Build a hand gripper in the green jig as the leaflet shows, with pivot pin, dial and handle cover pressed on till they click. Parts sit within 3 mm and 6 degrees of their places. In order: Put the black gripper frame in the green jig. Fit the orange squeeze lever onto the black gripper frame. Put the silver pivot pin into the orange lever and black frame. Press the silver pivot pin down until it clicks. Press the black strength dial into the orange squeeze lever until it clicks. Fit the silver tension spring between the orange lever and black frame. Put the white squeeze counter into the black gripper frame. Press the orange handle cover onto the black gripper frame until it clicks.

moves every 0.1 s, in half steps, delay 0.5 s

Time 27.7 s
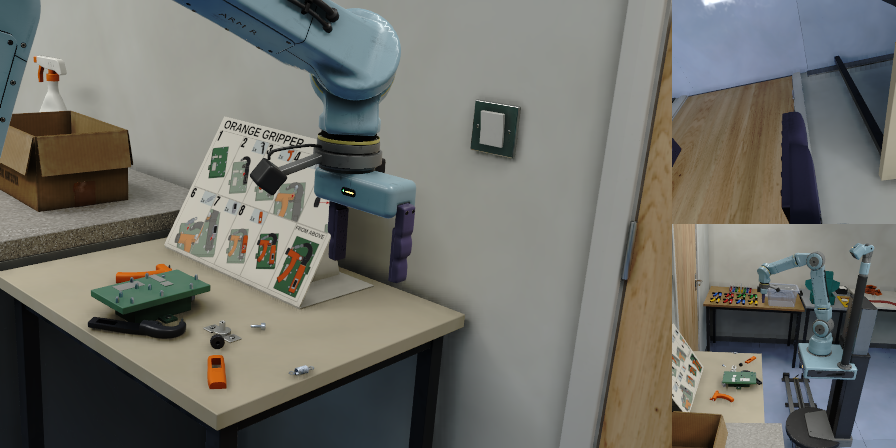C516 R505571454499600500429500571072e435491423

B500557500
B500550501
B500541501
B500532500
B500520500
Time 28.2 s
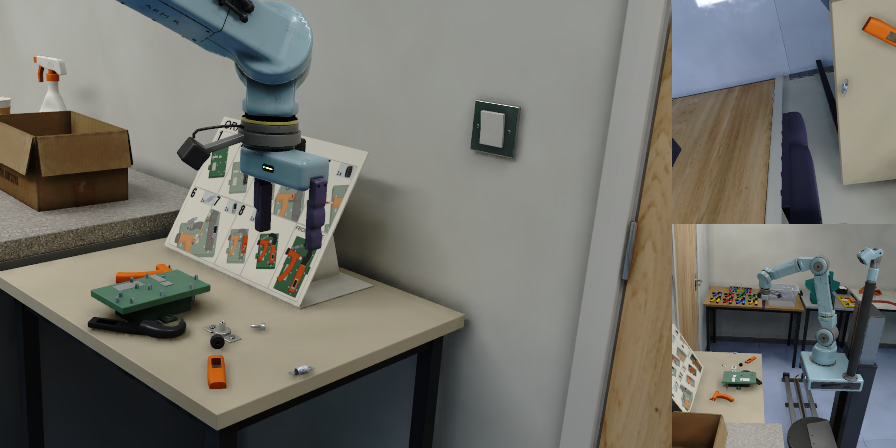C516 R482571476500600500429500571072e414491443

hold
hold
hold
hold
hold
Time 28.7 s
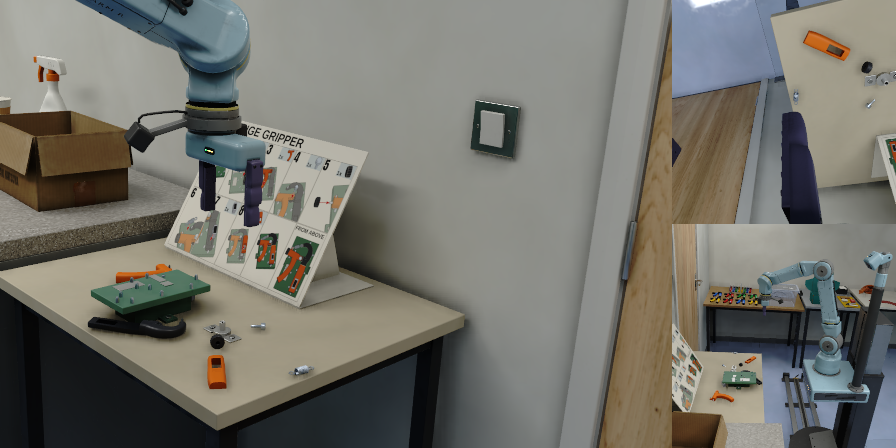C516 R465571493500600499429500570072e395491463

hold
R496508510500504500500
R488520524500506500460
R481540547500512500460
R473554565500518500460
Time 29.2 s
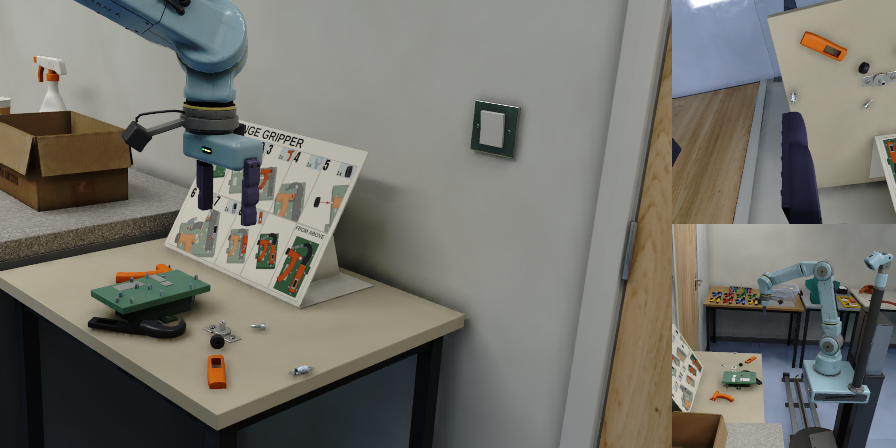C516 R465571493500600500429500570072e395491462

R468564578500522500465
R465568582500522500500
R465568584500524500500
R465568584502524499500
R463570584502524499500
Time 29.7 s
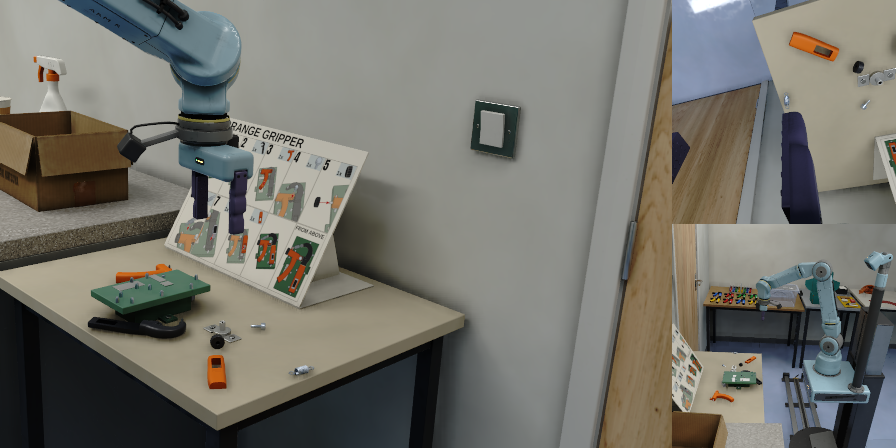C516 R462577500500600500434500575060e396491464

R465570584500524500500
R465568584500524500500
R466572581502524499500
R470580569502520499500
R475588556500516500500
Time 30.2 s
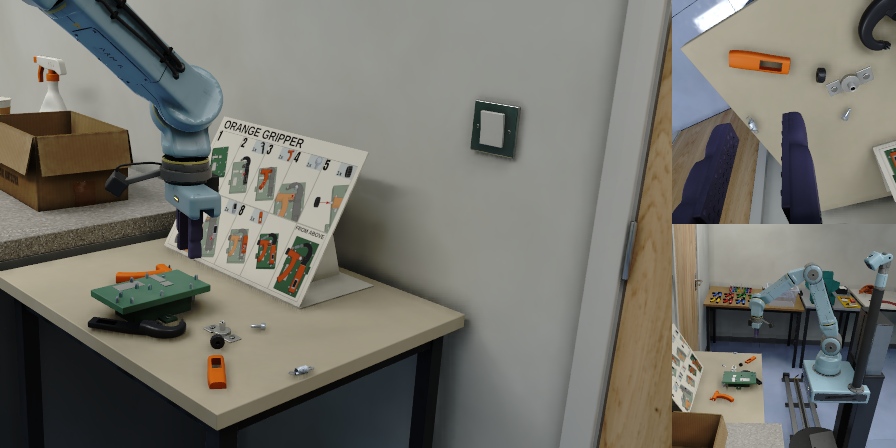C516 R453595522500600500452500588031e403495475

R486572534500510500500
R494550516
R500524504
hold
hold
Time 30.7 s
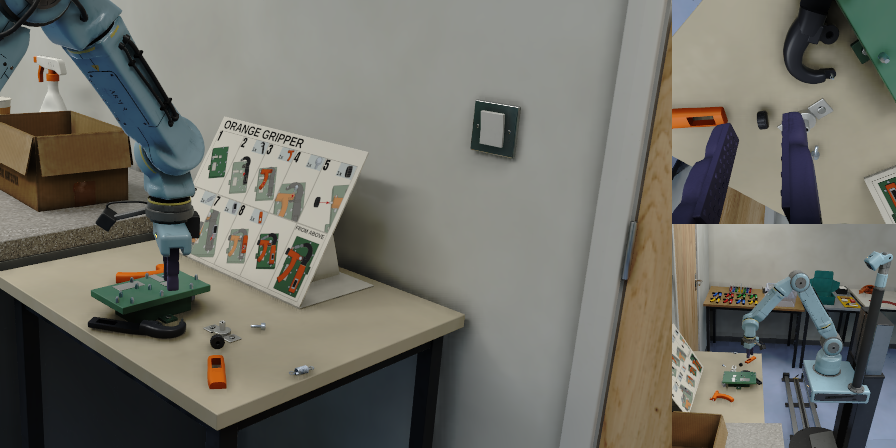C516 R444616543500600500471500596031e410505494

hold
hold
hold
R502508499
R503520501500502500500
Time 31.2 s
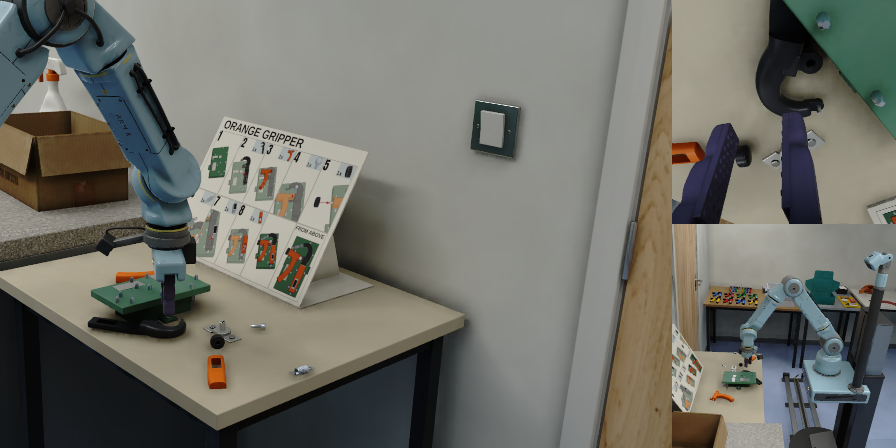C516 R442625546500600500474500596031e413511503

R505534502
R506540504
R505538502
R504532498500502500500
R501524497
R501516497500500500481
hold
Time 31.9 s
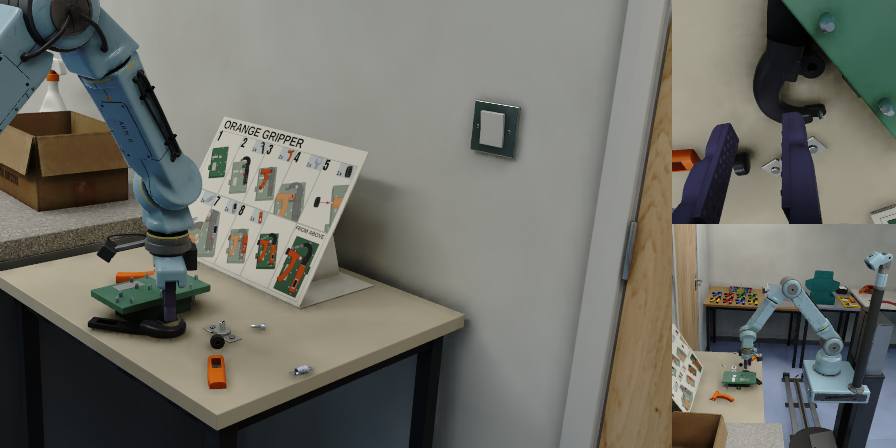C516 R443629547500600500474500597031e415513505

R502502499
hold
hold
hold
R499500498500500500492
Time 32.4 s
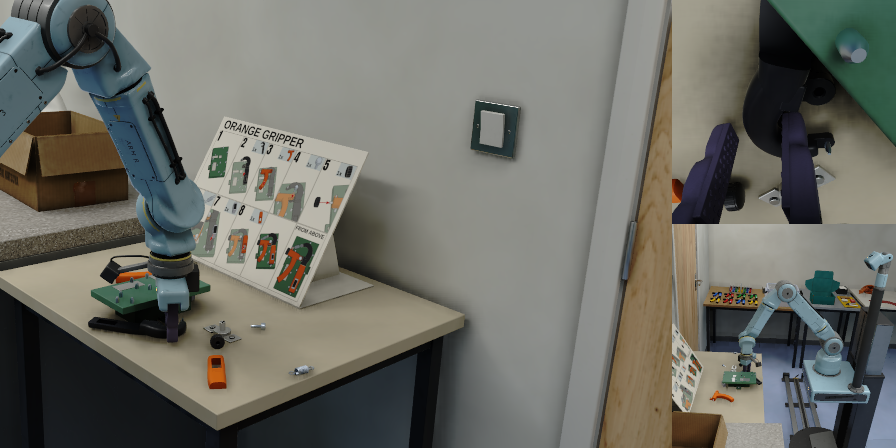C516 R444637546500600500475500597029e418518509

R498498494
R495496489
R494496474
R491498463
R490500465
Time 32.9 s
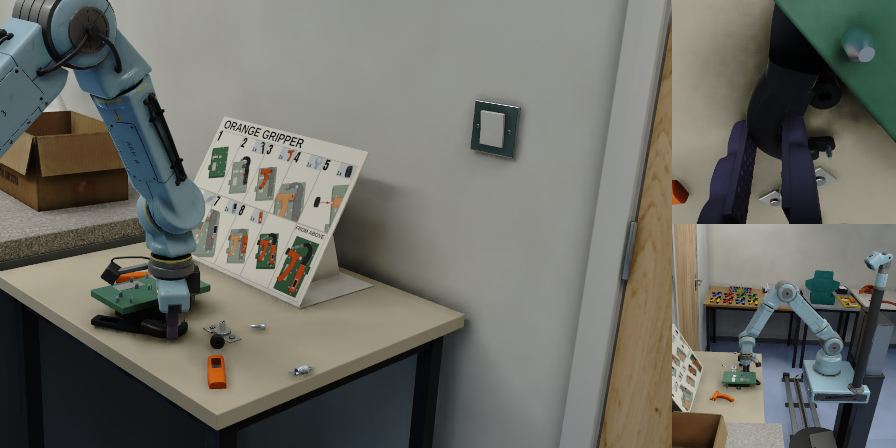C516 R444637546500600500475500597017e418518509

R493498477
R497484488
R500466496
R498444501500498500500
R499430507500494500500
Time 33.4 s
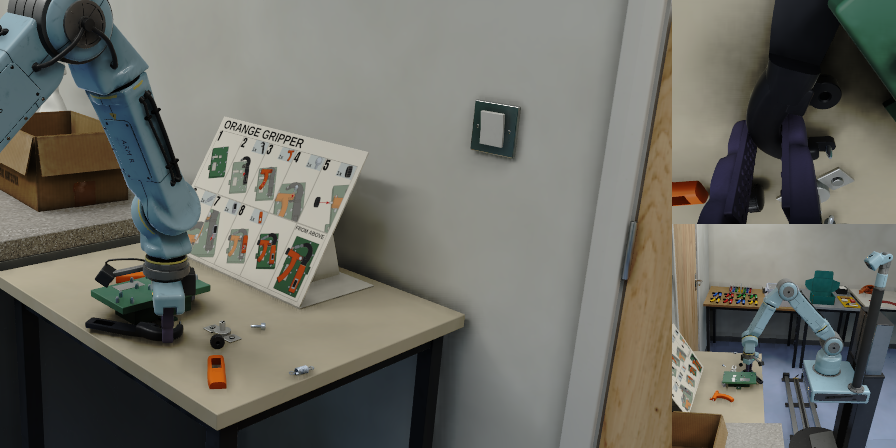C516 R442636541500600500475500597017e417515506

R501440523500482500500
R504464546500466500500
R507484569499450498500
R506494582499440498500
R506500588499434498500
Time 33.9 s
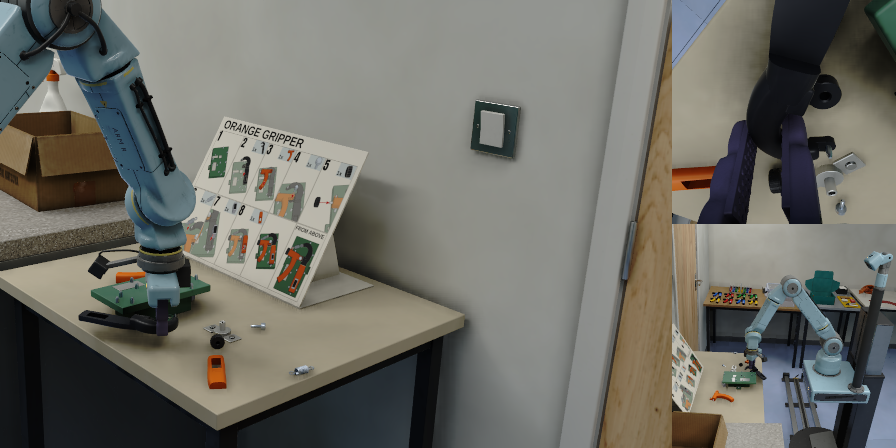C516 R442630538500600500474500597017e414510501

R508502588502434499500
R507500584502438499500
R507500575501444497500
R505500559501456497500
R502500536502472499500e517520510
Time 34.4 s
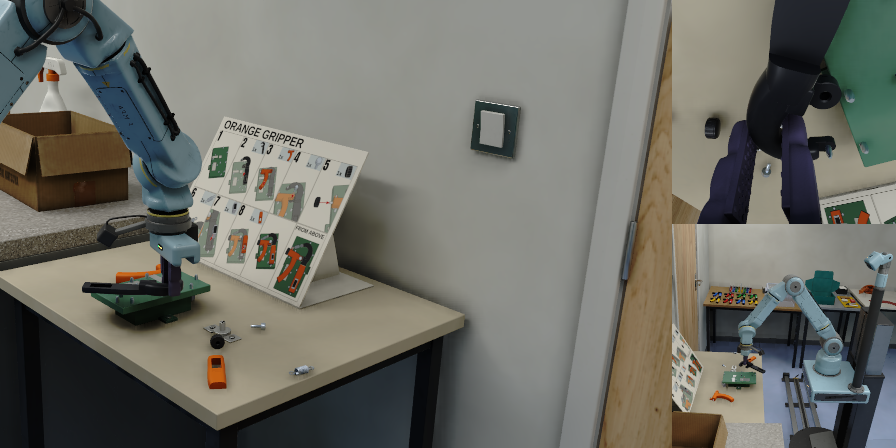C516 R443620554501600500437501578017e415513504

R502500516
R502500504
R498498501500500500500
hold
R500502500500498500500
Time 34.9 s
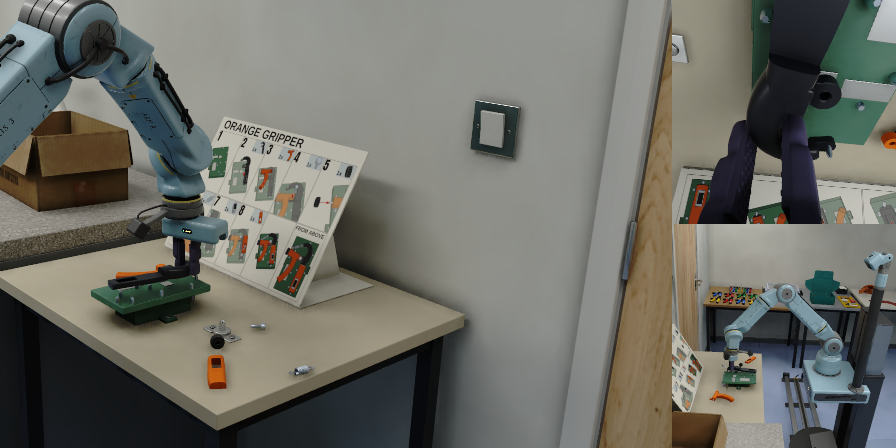C516 R444621574502600501407502537017e420521511

R500506500500494500500
R500510500500490500500
R500514500500492500500
R500514500500496500500
R500512500500498500500
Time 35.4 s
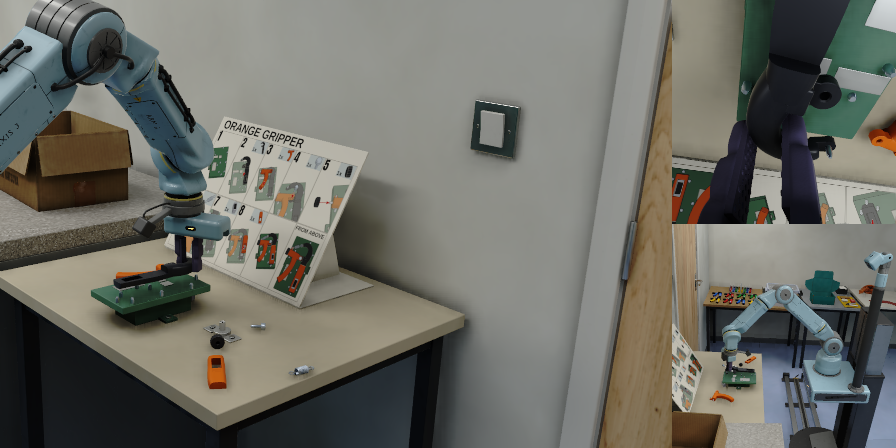C516 R444621575502600502406501534017e421522511

R500512500
R500510500
R500508500
hold
hold
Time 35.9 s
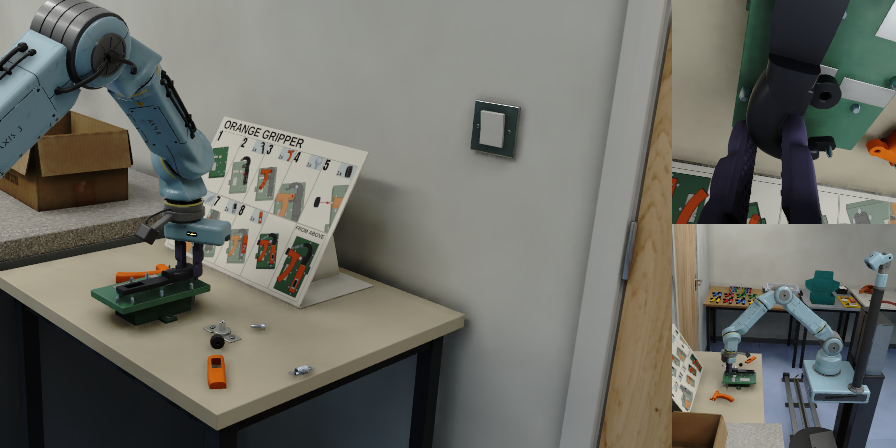C516 R444624575502600502404501529017e422523512

R500500500
hold
R500500500500500500510
R500500500500500500505
hold
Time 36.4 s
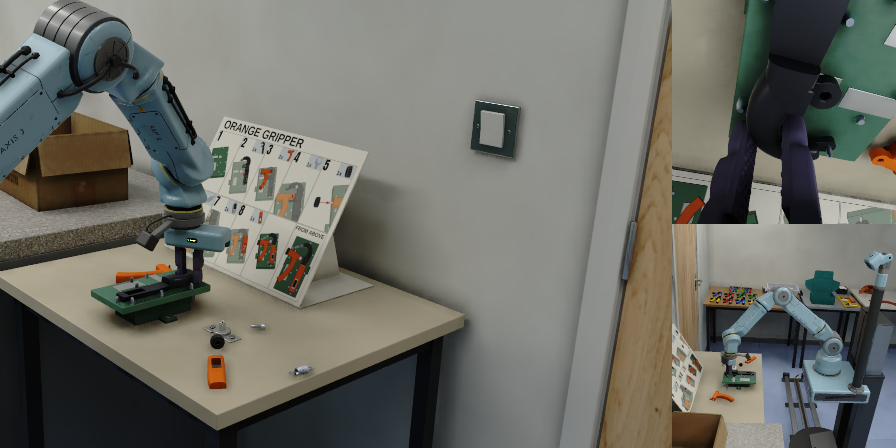C516 R444626575502600502404501528017e422524513

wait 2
R498496501
R496490502
R496480502
R497474503
R489478515500508500500
R478486535501520502510
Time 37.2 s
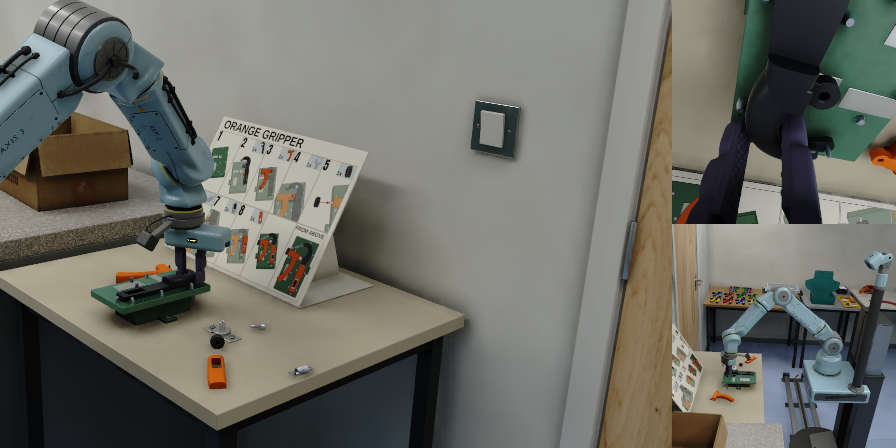C516 R444626575502600502404501528022e422524513

R461494562499534503500
R449500580499544503500
R439502594498550501500
R441506592499550503500
R447526582499544503500
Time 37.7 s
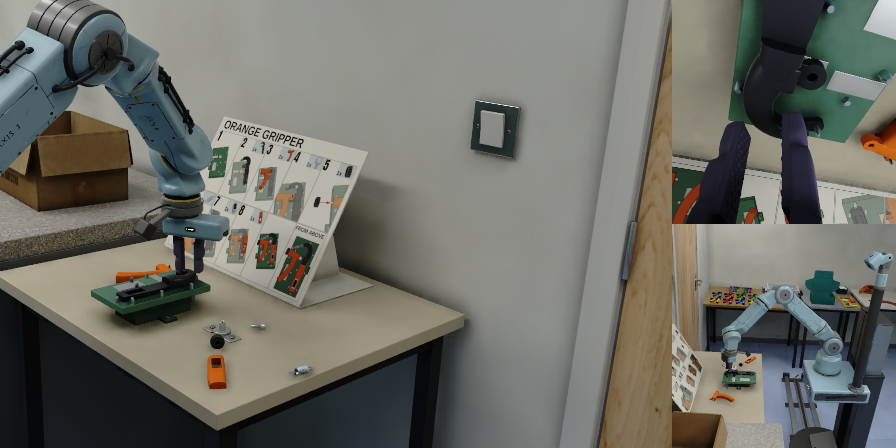C516 R442620578502600502405501533022e419523514

R457548568499536503500
R474550541500522500500
R490538517502510499500
R497520503
R500506500
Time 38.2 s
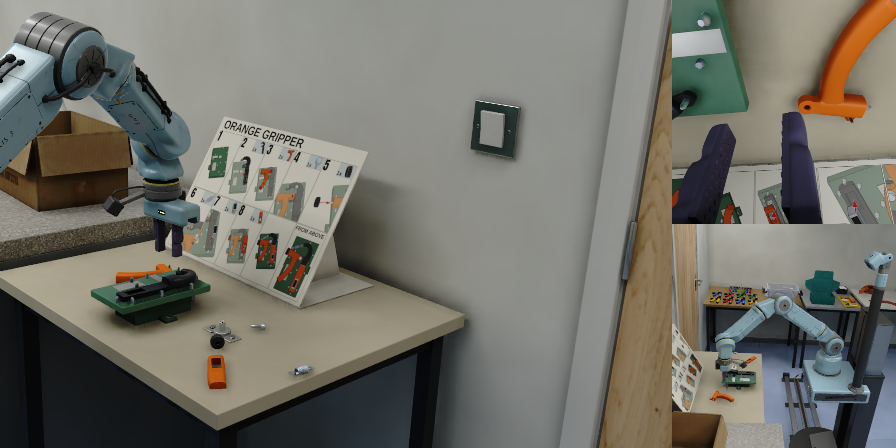C516 R429620597501600500424500565032e409531528

hold
hold
hold
hold
R502510499500502500500
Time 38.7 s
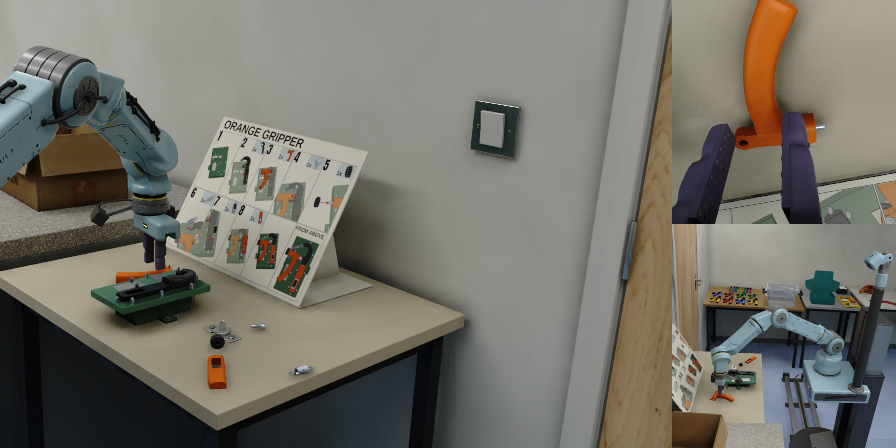C516 R423631607500600500438500578032e405541537

R504520498498504501500
R506526498
R504524498500502500500
R501520497
R501518497500500500481
R502510499
hold
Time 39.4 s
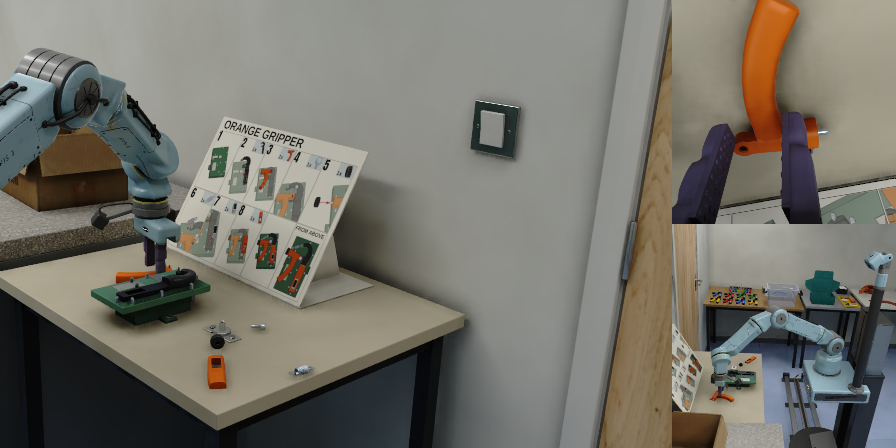C516 R424633607500600499439500579032e406543538

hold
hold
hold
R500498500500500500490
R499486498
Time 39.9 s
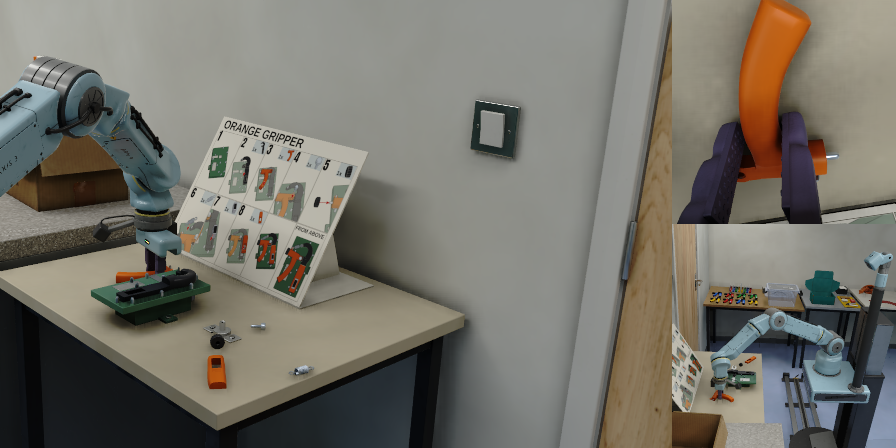C516 R424638607500600500439500579022e406545539

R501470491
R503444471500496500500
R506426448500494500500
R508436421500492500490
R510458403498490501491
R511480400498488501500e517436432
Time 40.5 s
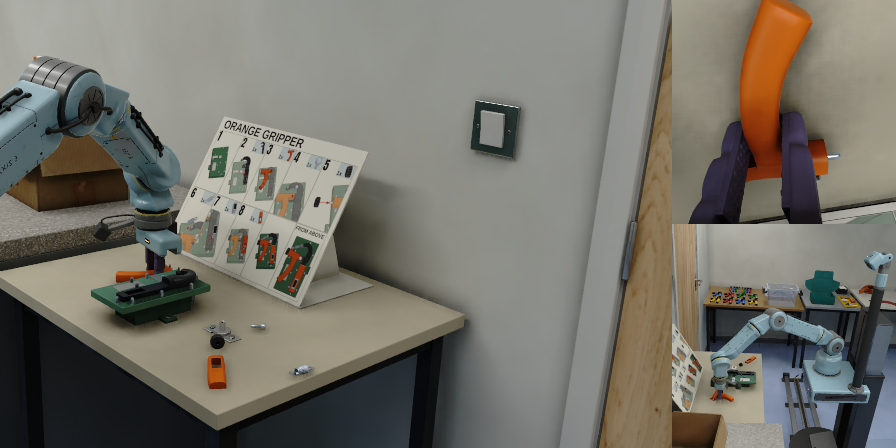C516 R424637607500600500439500579021e406544538

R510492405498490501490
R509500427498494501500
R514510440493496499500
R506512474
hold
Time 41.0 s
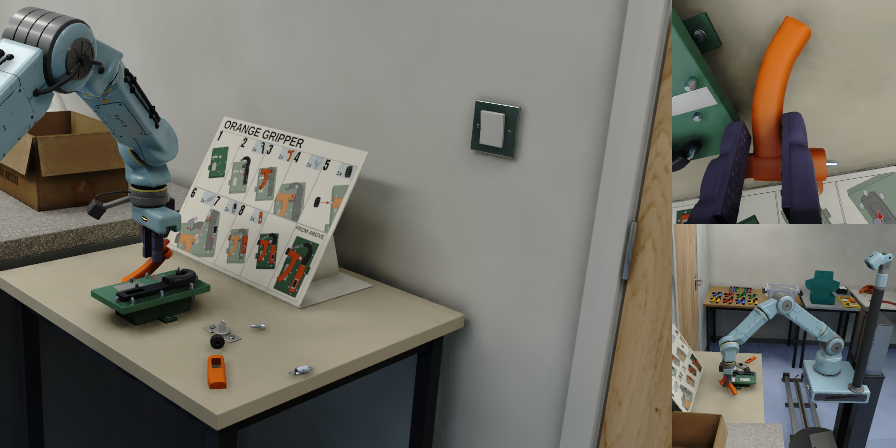C516 R426622590500600500435500576022e407526525

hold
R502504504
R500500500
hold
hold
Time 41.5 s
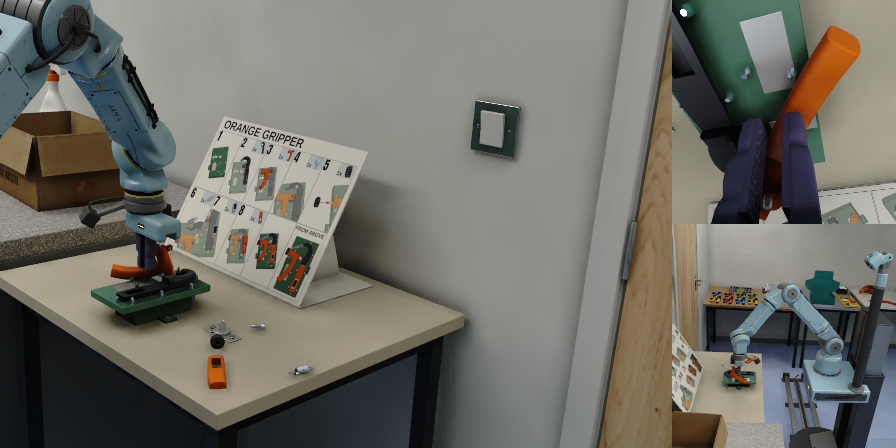C516 R427620574500600499430500571012e409517514

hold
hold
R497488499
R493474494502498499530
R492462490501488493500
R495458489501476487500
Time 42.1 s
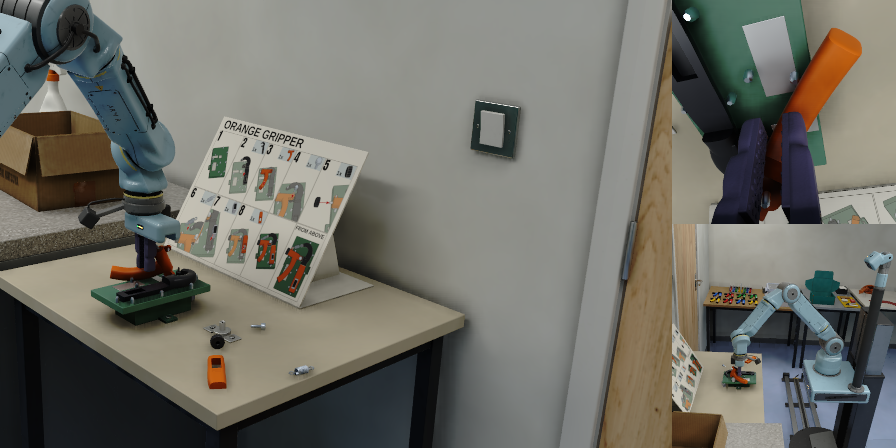C516 R427620574500600499430500571012e409516514

R501470493502460478500
R507486497504444468500
R510494502509436464500
R512494502511434465500
R510494504517438467500
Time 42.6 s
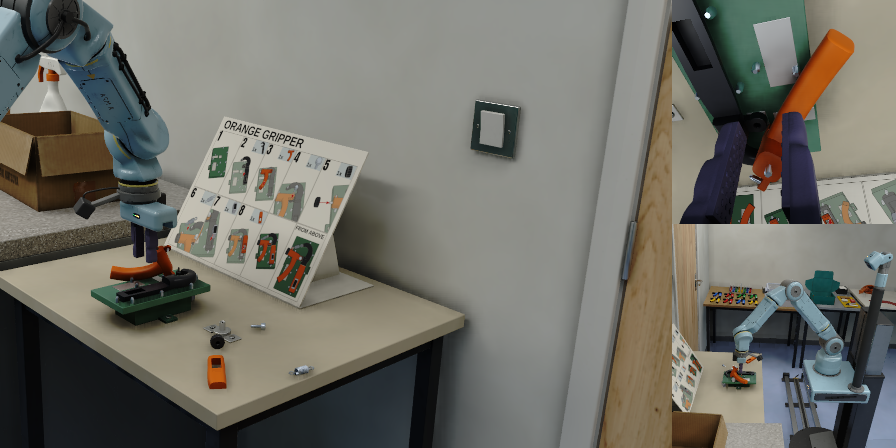C516 R426613572505600500424504565039e405511510

R509494505518442471500
R502496504515456479500
R501496502510470487500
R501498502506486493500
hold
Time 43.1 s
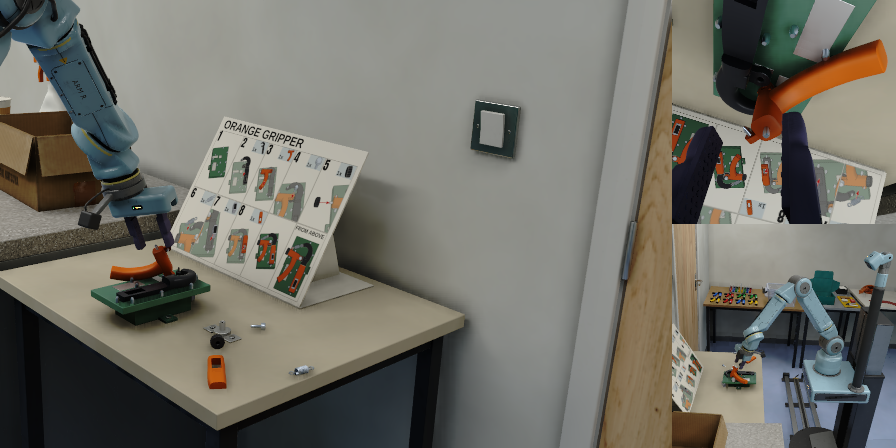C516 R429611572528594517405525520042e398506507

R500500500
hold
R500502500
R503508503501500502500
R507516506
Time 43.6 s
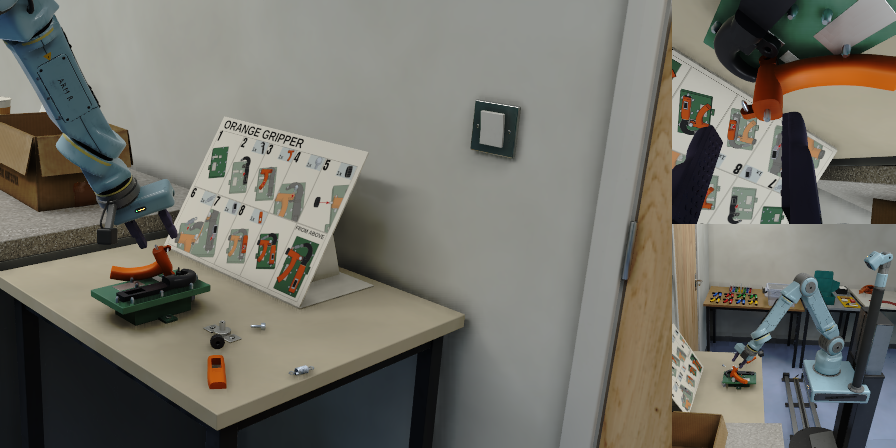C516 R429610573533587535407537495042e391503505

R509520507503500501500
R508520508503502501500
R507516506
R506510504500500500480
R505504502
hold
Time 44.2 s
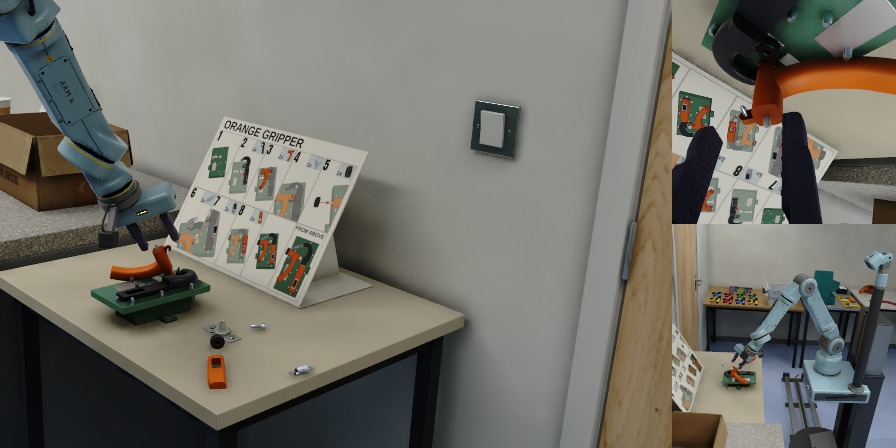C516 R430612573533588536407537495042e391504506

R500500500
hold
hold
hold
R500490500501500502490
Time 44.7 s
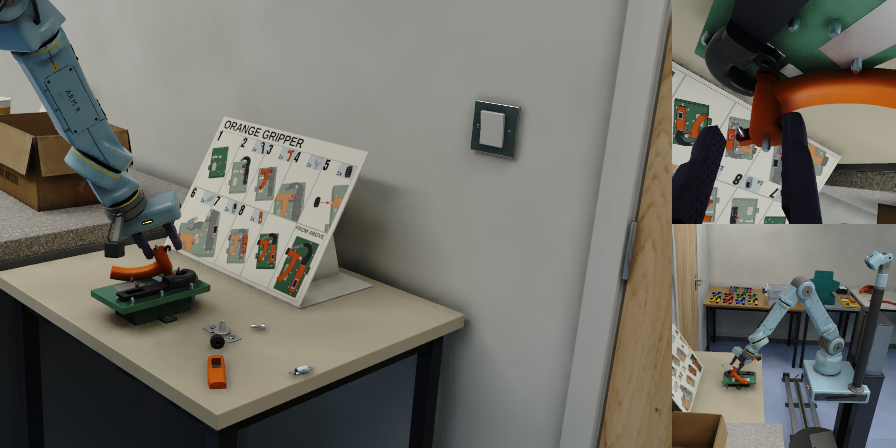C516 R432615575533587536407536496030e391507510

R500480500
R500470500498500501500
R498468501492498501500
R498478501479496502500
R498494501465494504500
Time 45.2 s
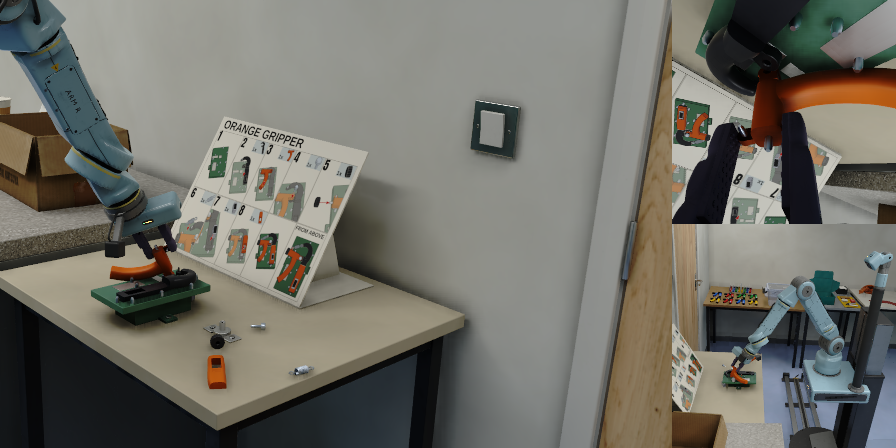C516 R431615575532587536407536496029e391506510

R495502504452490505500e523526529
R491502504443488504500e498534553
R491500504442488500500e487540564
R493500503443490498500
R496498502442490496500
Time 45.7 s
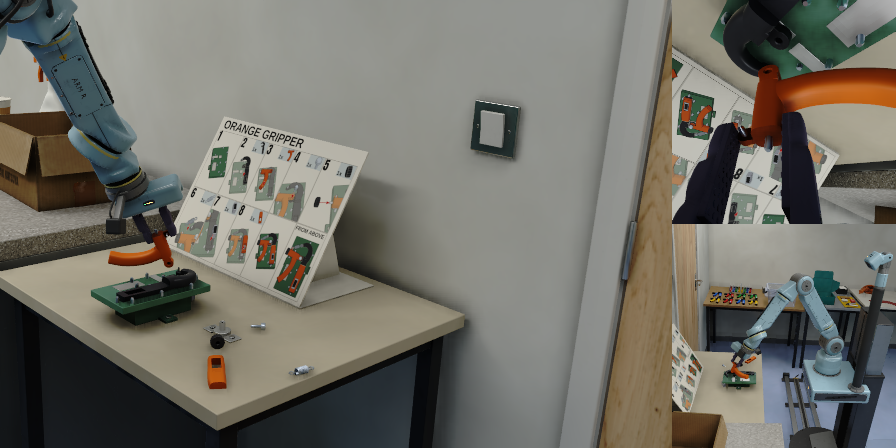C516 R431608575531591528406534491029e398504504

R496498502440490492500
R495496504442488490500
R495496504441488488500
R497494503441488483500
R500494506442488481500
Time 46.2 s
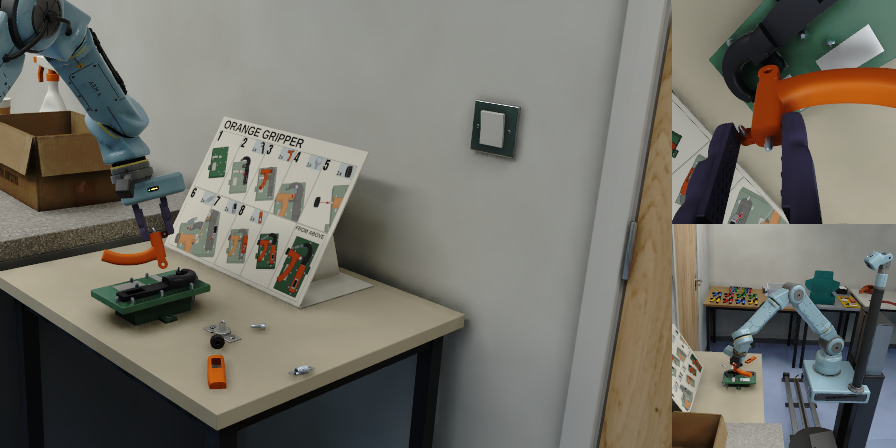C516 R430608576530593477409521465029e399517520

R499494507444488480500
R499498507445488477500
R498512510446488475500
R498530510450488473500
R499546507460490477500
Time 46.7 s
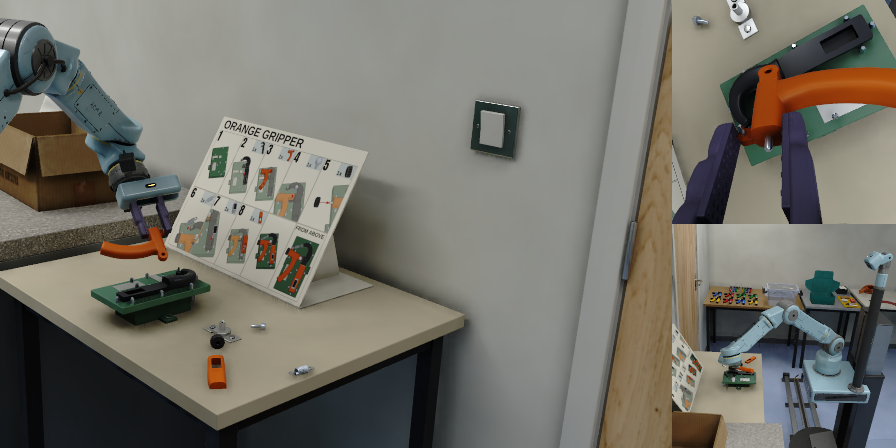C516 R429607577544567440415509449029e391531536

R500554506473494483500
R502546504485496491500
R500532500
R499514498
hold
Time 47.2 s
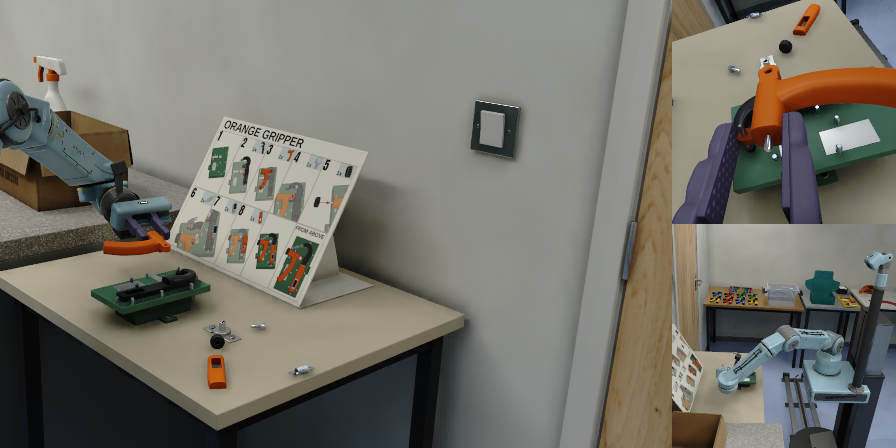C516 R428611579561522424422500438029e376555550

hold
hold
R502508499
R502514499
R502516499
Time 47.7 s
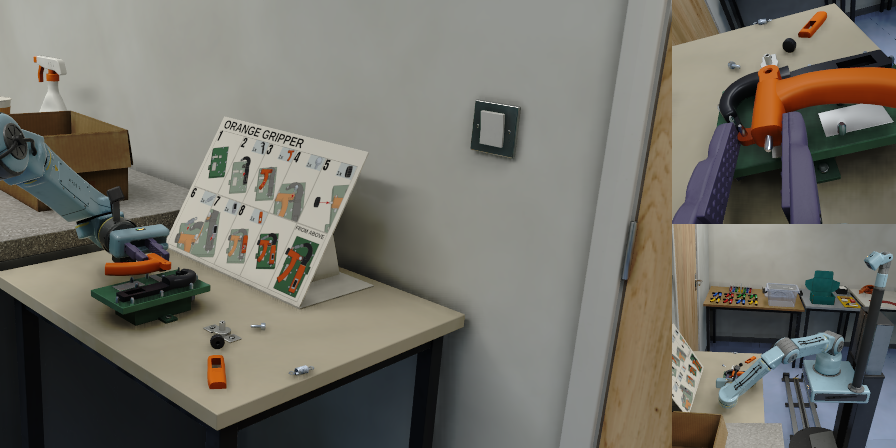C516 R428620580564512424423499436029e372569554

R500514500
R500514500
R500512500
hold
hold
hold
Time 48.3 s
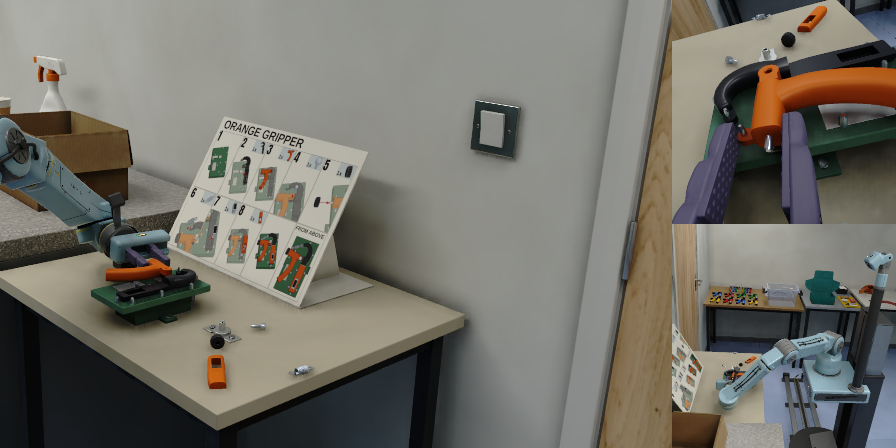C516 R429623580564512424423499436029e373571555

R500500500
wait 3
R502500499500500500510
R502500499500500500505
hold
hold
R501498497
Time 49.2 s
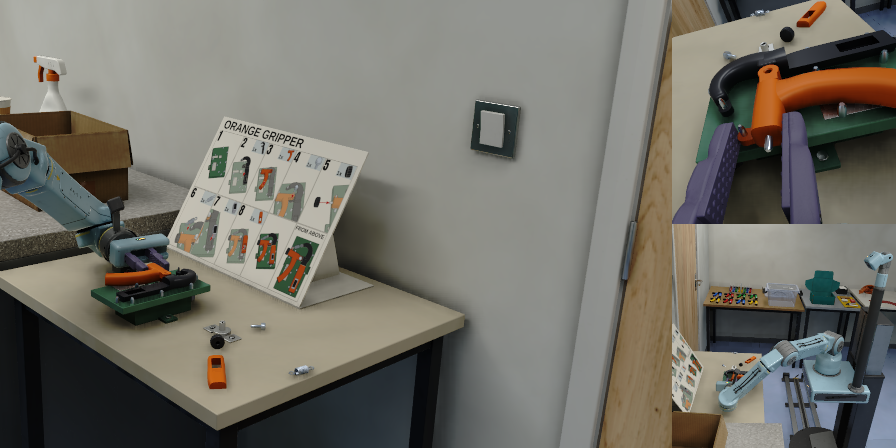C516 R428624580564512424423499436029e373572555

R500494496
R502486495
R502474495
R508464492503500503500
R515464489513506510500
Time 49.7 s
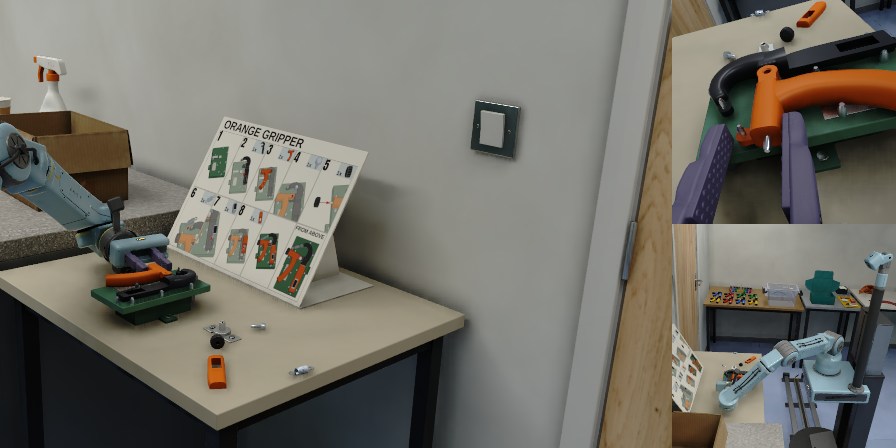C516 R428624580564512424423499436034e373572555

R531474481525512518500
R552490470537520526500
R562504461548524532500
R568510461552526532500
R566508462556526531500
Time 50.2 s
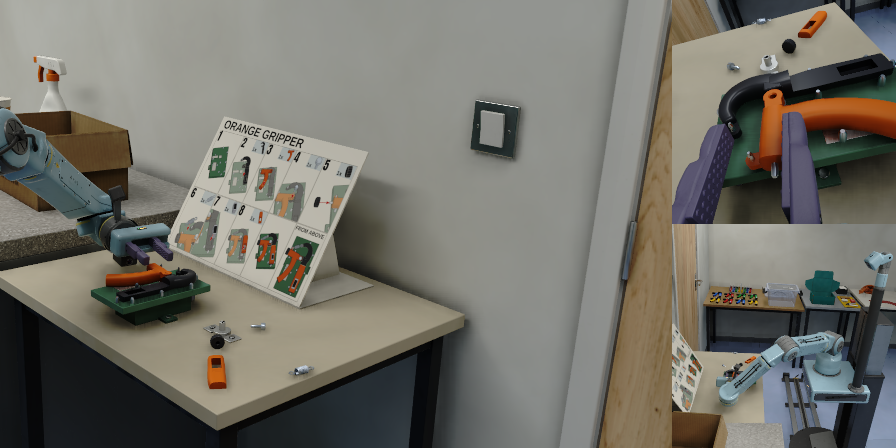C516 R430617578562517423422499437034e374563553

R567508464559526528500
R568508465560528525500
R571506466561528522500
R569508469560526519500e588450399
R569510469563526515500e584458394
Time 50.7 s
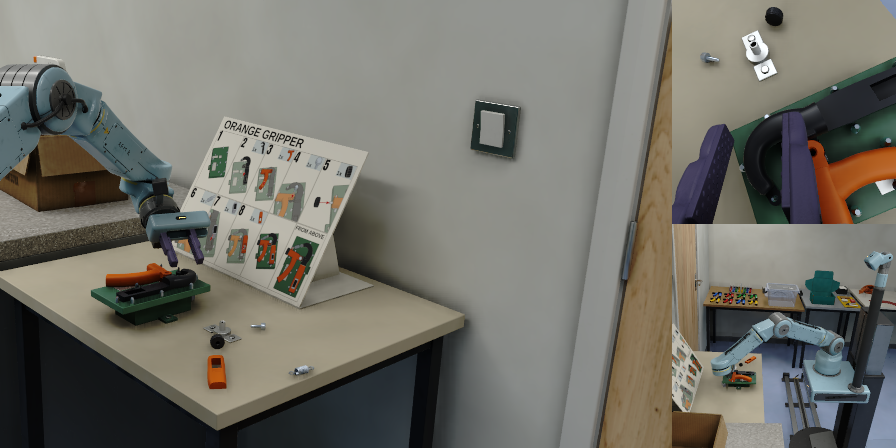C516 R444617570538558428412499452034e395547544

R569522469559526512500e575472400
R557548476551522507500e566496423
R543562482538516504500e556514447
R524556490520508502500
R509540496509502501500
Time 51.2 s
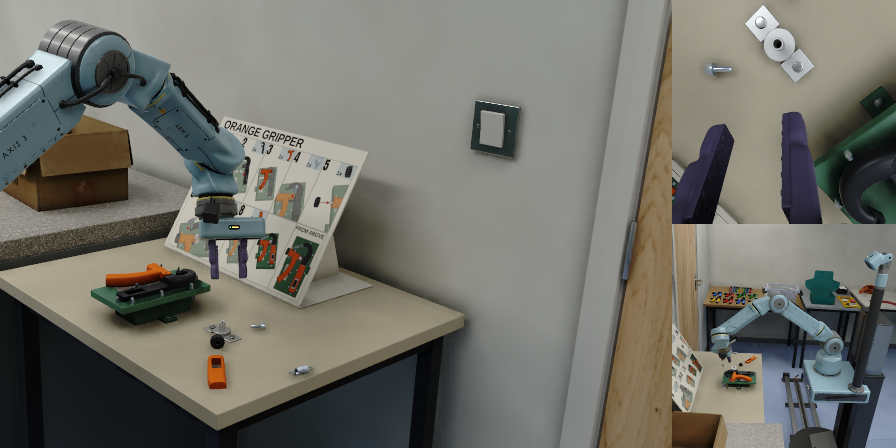C516 R464620560506596472402500478034e425528515

hold
hold
R500500500
hold
hold
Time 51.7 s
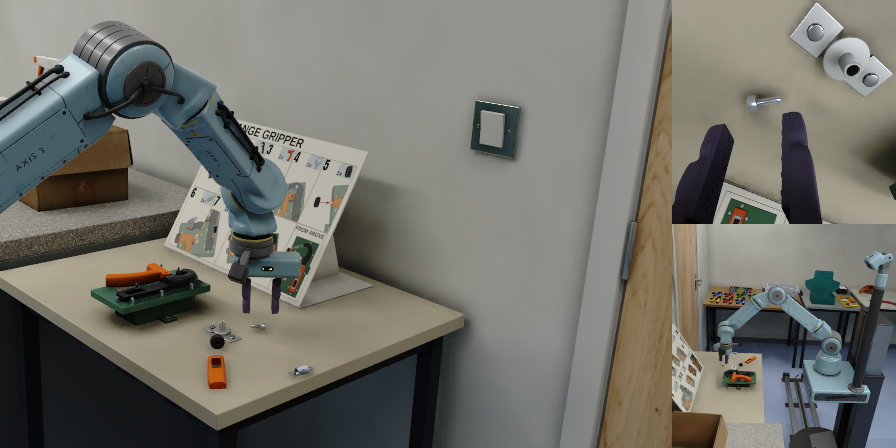C516 R474631556500600500400500491034e437530503

R502500499502492499500
R504500500504480500500
R506500500510464502500
R508500499513450505489
R508500499516442506500
R508500499516438508500
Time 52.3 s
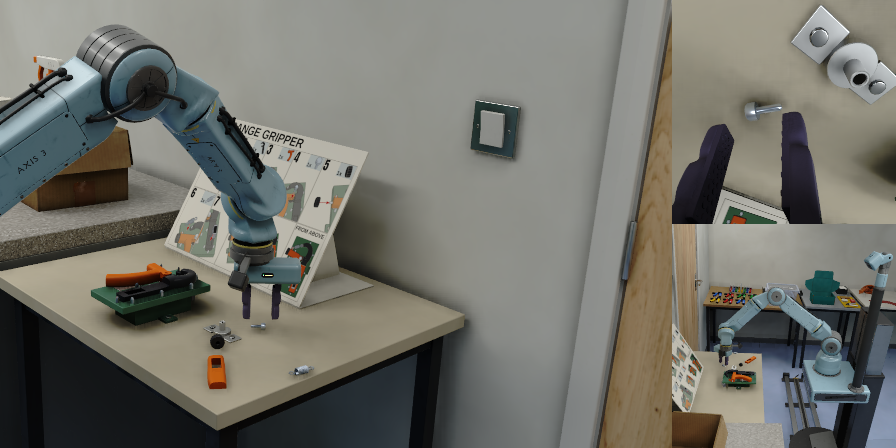C516 R474633556500600501400500490034e438531503

R507500497515436509500
R508498499514436512500
R507500497512436514500
R507500495511436515500
R507500495509434516500
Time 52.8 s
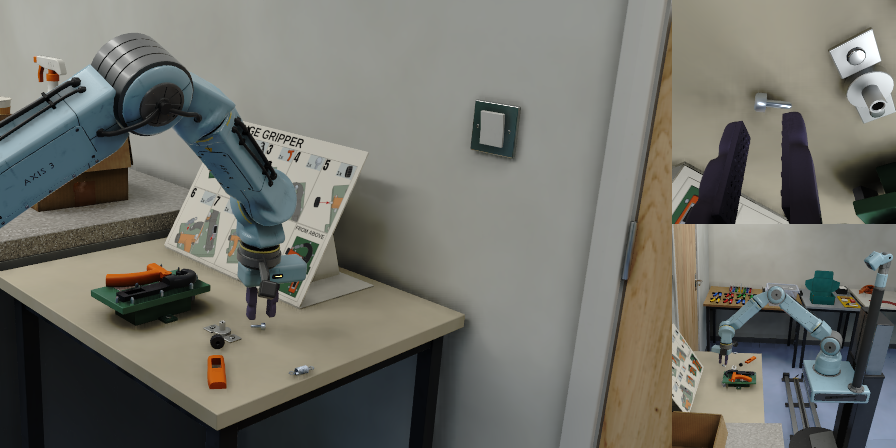C516 R476633556492599511416500445023e447534493

R505498496507436517500
R507500495505438517500
R505498496502444516500
R503500497501458513500
R503500497501472508500
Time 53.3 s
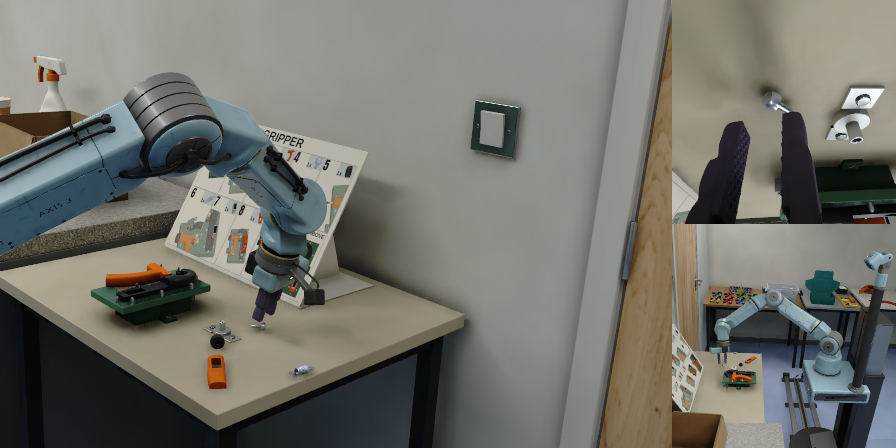C516 R478633555474596512457500410023e455543487

hold
R502500499500496500500
hold
R500500500
hold
